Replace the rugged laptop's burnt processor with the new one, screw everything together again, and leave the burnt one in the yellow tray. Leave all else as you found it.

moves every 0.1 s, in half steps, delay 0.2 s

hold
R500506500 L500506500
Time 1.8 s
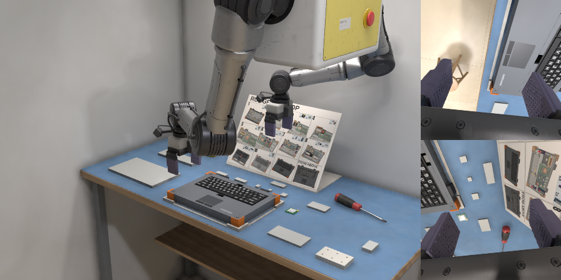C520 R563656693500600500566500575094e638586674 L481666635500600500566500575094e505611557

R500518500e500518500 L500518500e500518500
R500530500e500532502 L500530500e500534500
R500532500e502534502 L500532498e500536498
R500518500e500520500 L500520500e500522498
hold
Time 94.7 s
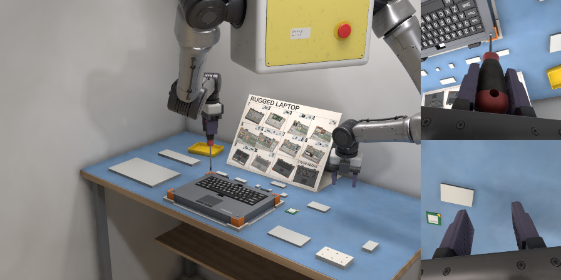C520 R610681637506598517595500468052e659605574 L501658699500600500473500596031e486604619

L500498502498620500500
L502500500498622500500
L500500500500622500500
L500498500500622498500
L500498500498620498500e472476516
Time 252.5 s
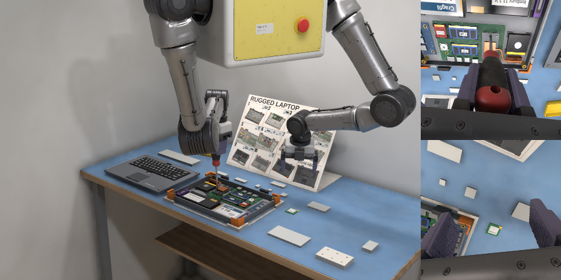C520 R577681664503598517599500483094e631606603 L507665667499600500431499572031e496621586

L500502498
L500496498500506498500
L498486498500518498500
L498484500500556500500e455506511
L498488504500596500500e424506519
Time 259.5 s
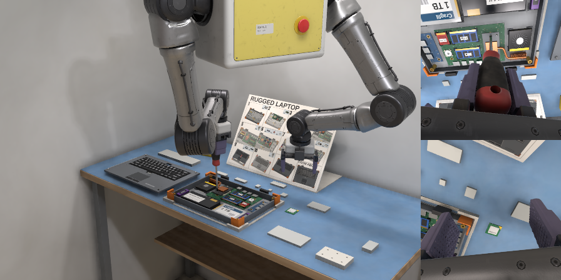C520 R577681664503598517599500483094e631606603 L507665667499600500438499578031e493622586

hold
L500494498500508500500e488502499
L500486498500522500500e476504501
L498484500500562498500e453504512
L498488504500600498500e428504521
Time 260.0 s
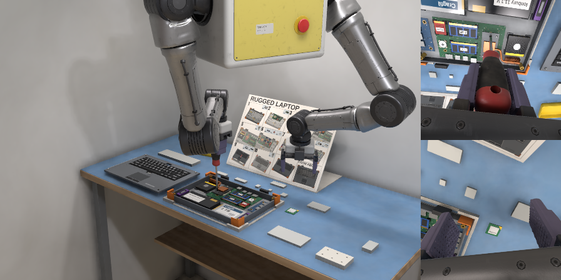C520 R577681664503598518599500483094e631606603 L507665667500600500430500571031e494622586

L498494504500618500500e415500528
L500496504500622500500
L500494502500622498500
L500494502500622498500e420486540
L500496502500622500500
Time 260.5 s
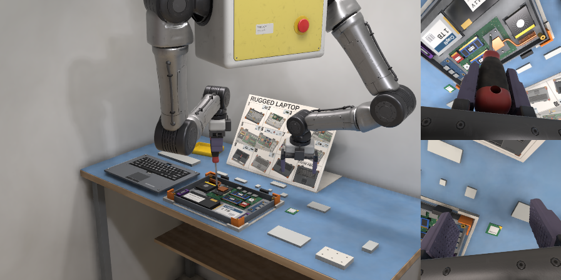C520 R577681664503598517599500483094e631606603 L507662667499600500508500600031e477622592

L500498502500622500500
L502498502498622500500
L502500502498622500500e440466552
L502500502498622498500
L500500500500622498500
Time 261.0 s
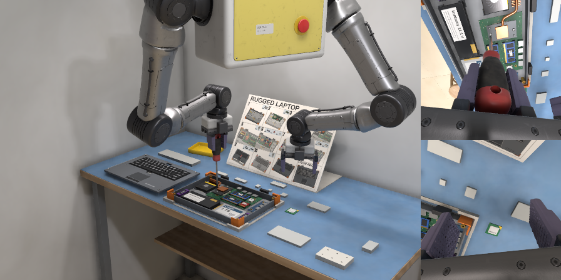C520 R577681664503598518599500483094e631606603 L507661667500600500593500536031e458617602

L502498500500622500500
L502498498500622500500
L500498500498620500500
L500500500498620500500
L500500500500622500500e472452552
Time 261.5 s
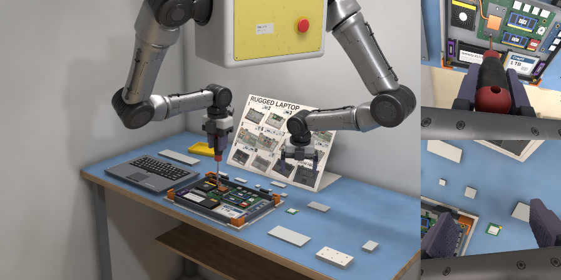C520 R577681664503598518599500483094e631606603 L508661667500600500572500431031e445607615

L500498498500622498500
L498498498498620500500
L500498498498622500500
L500498500500622500500
L498498500500622500500
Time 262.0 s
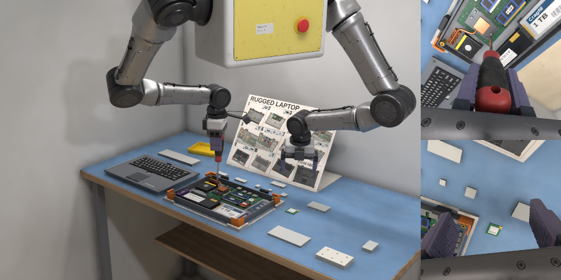C520 R577681664503598518599500483094e631606603 L507662667500600500469500405031e439595628

L498500500500620500500
L498500500498620500500
L498502500498622500500
L498504502500622500500
L500506502500622500500
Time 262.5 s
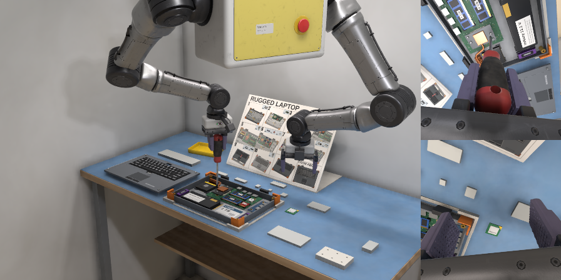C520 R577681664503598518599500483094e631606603 L507662666500600500401500487031e437583639

L498506502498614500500
L498502502498570500500
L498500500500526500500
L500500498
hold
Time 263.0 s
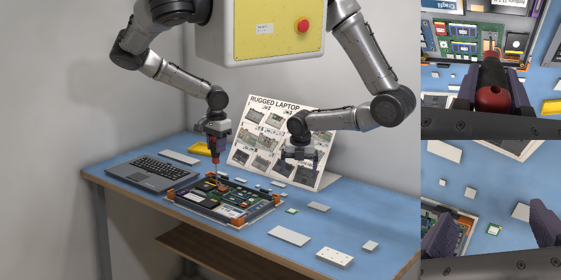C520 R577681664503598518599500483094e631606603 L507663667500600500434500575031e441572648

hold
hold
L500508500
L500514500500498500500
L500512500500490500500
L500508498500476500500
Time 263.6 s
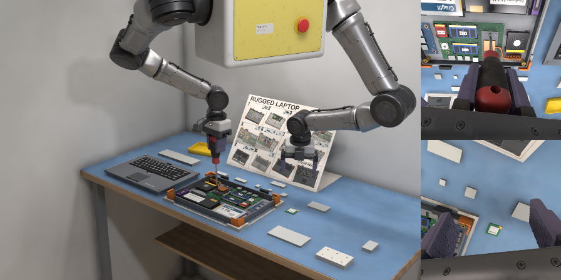C520 R577681664503598517599500483094e631606603 L507664667500600500435500576031e441573648

L502508498500440500500
L502508498502406498500
L502508498502388498500
L502508500502384498500
L502508502502384498500
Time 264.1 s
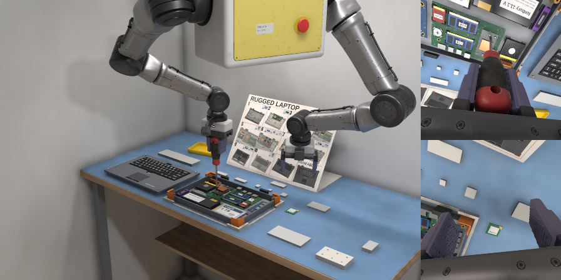C520 R577681664503598517599500483094e631606603 L507664667499600500410499544031e440578644

L502508502502386498500
L502508502504384498500
L502508502504384498500e501544458
L500508500504384498500
L498504500502386500500
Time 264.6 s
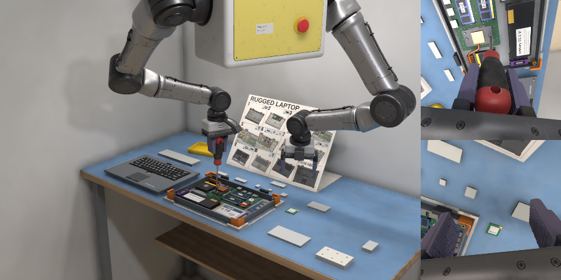C520 R577681664503598517599500483094e631606603 L507664667499600499417498444031e439590634

L498504502502384500500
L500504502502386500500
L500504502502386500500
L498504502502384500500
L498504502500384500500
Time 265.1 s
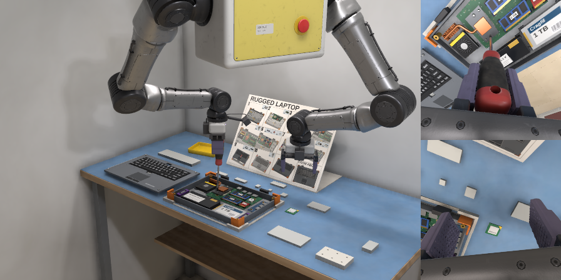C520 R577681664503598517599500483094e631606603 L508665667500600500508500400031e441601622

L498504500500384500500
L498502500502386500500e533532458
L498502500502386500500
L498502500500386500500
L500502500500386500500
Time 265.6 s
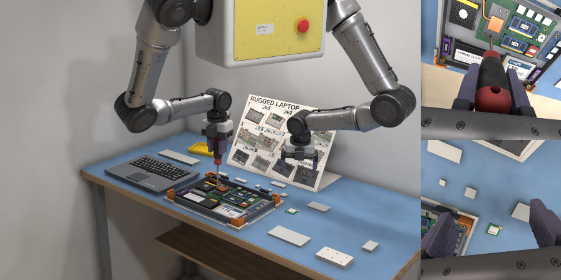C520 R577681664503598517599500483094e631606604 L508665667500600500591500458031e449611610

L500502500500386500500
L498502500500386500500e554526459
L498502500500386500500
L498502498502386500500
L500502498502386500500e568514462
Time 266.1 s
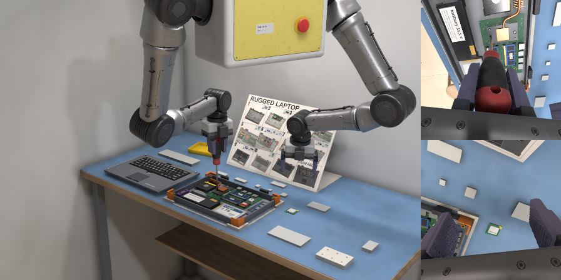C520 R577681664503598517599500483094e631606603 L507665667499600500581501558031e463619599

L500502498500392500500
L500504500500432500500
L500504500500474500500
hold
hold
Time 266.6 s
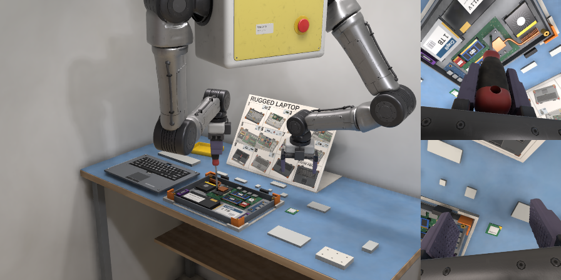C520 R577681664503598518599500483094e631606603 L507665667499600500503500600031e479622591

L502492498500510500500
L502482500500524500500
L502480504500562500500e456494523
L503486508500600500500e432488538
L503494508500618500500e427482547
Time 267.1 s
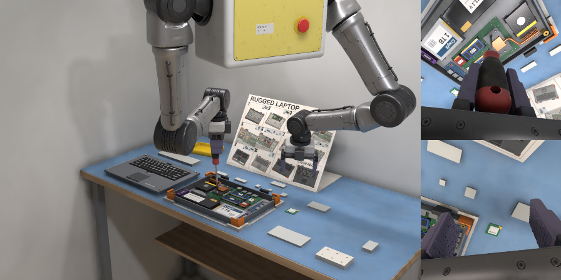C520 R577681664503598517599500483094e631606603 L507663667500600500508500600031e478622591

L507498507498622498500
L509498509498622498500
L509498511500622498500
L509498511500622500500
L509500509498622500500
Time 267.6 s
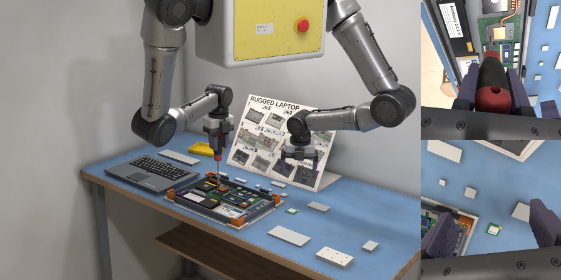C520 R577681664503598518599500483094e631606603 L509662669500600500589500545031e461618603

L509500509498620500500e461460559
L509498511500620498500
L509498511500620498500
L511500509500622500500
L511498511500620500500
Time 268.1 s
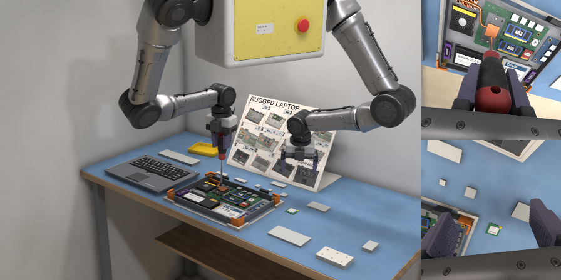C520 R577681664503598518599500483094e631606603 L511662671500600500579500439031e450608617

L511498511500620500500
L509498511498620500500
L507500509498622500500
L507498509500622500500
L507498509500622500500
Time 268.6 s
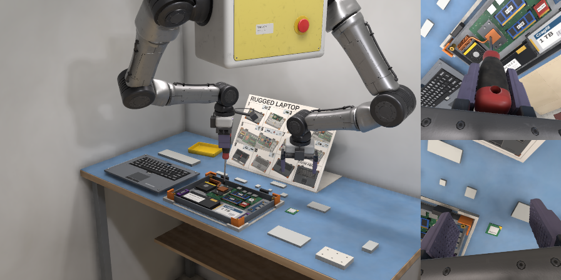C520 R577681664503598518599500483094e631606603 L514662674500600500480500402031e447597631

L505500509500620500500
L505500509500620500500
L505498507498620500500
L505498507498622500500e511452541
L503504508500622500500
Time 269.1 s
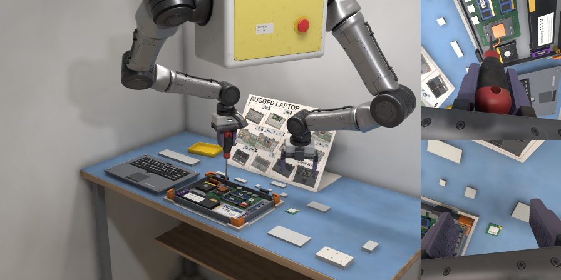C520 R577681664503598518599500483094e631606603 L516662676500600500403500475031e447586642

L501510506500614500500
L500510502498572500500
hold
L500502500
hold
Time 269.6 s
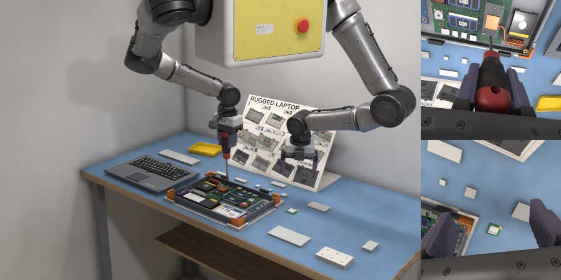C520 R577681664503598518599500483094e631606603 L516663678500600500426500567031e451577650

hold
hold
L500502498
L502504498
L502508498
L502512500
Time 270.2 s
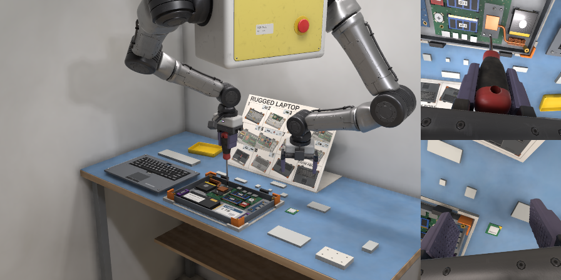C520 R577681664503598517599500483094e631606603 L516664677500600500426500568031e451577650

L500510500502492498500
L500506500502476500500
L502504500500438500500
L502504502500400500500
L500504500502382498500
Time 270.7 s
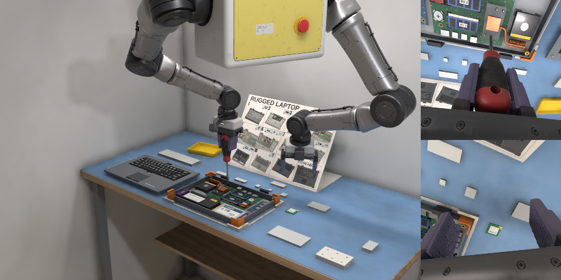C520 R577681664503598517599500483094e631606603 L517666677500600500421500562031e452579649

L500504500502380498500
L500504500502380498500
L500504502502378500500
L500504502502380500500
L500504502500380498500e506536465
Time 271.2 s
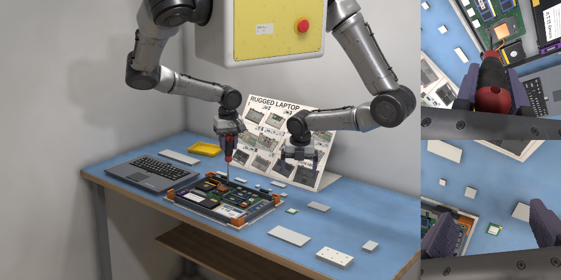C520 R577681664503598517599500483094e631606603 L517666677500600500406500466031e450588642

L498504502502380498500
L500504500502378498500
L500504500500378500500
L500504502500380498500
L498504500500380498500
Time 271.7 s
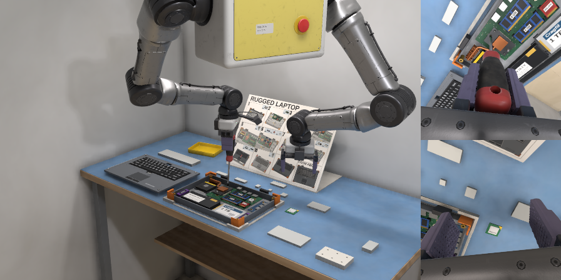C520 R577681664503598517599500483094e631606603 L517666677500600500488500401031e453598632

L498504500500378498500
L500504500500378498500e527534460
L500504500500380500500
L500504498500380498500
L498504498500380498500
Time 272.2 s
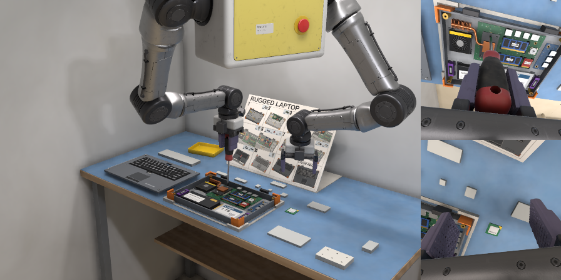C520 R577681664503598517599500483094e631606603 L517666678500600500583500444031e459608621

L498504498500378498500
L500504498500378498500
L500504498500378498500e552520462
L500504498500380498500
L500504498500380498500
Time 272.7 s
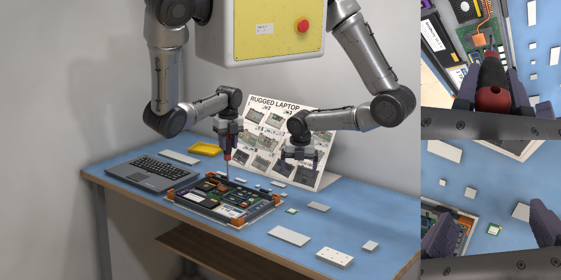C520 R577681664503598517599500483094e631606603 L517665678499600501587500549031e471616610

L500504498500380498500
L500504498500380498500e553508473
L500504498500384498500e525504487
L500504498500386498500e509502493
L502504498502388498500e505500493
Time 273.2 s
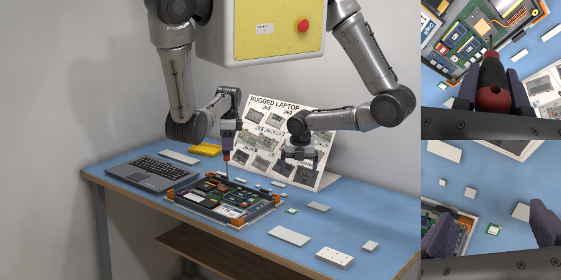C520 R577681664503598517599500483094e631606603 L517665678499600500496500600031e486619602

L502504498500422500500e503500496
L502504498500466500500
hold
hold
L500494498500508498500
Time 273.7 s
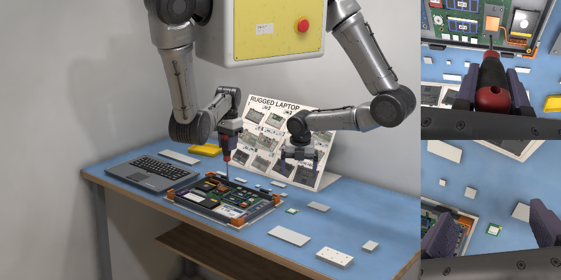C520 R577681664503598518599500483094e631606603 L517665678499600500428500569031e488619601

L500486498500524498500
L500484500500562498500e460496517
L498490504500598500500e439492530
L497494504500618500500e432488536
L498494502500622500500
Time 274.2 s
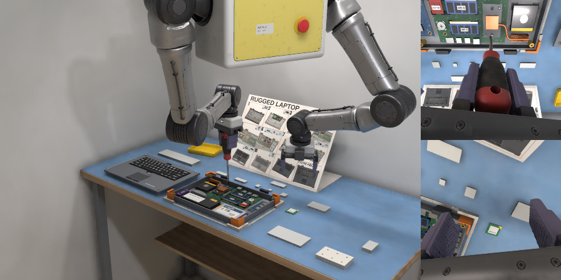C520 R577681664503598517599500483094e631606603 L517663677500600500445500583031e484619602

L500494502500622500500
L500494502498622500500e441474545
L500496502498622500500
L500498502500622500500
L502500502500620500500
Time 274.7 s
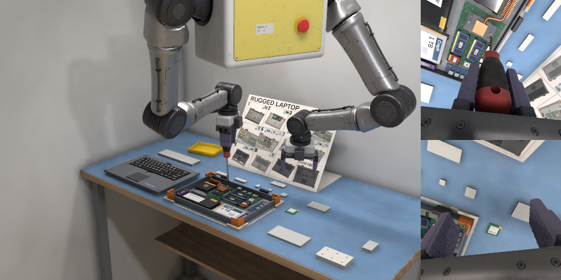C520 R577681664503598517599500483094e631606603 L517662678500600500550500587031e468615612

L502500502500620500500e459464547
L502500502498622500500
L500498500498622500500
L502498498498622500500
L502498498500622500500
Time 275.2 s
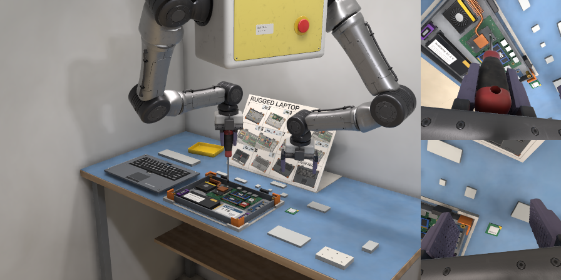C520 R577681664503598518599500483094e631606603 L517662678500600501600500493031e456606624

L500500500500622500500e479456543
L500500500500620500500
L500498500498620500500
L502498498498622500500
L500498498500622500500
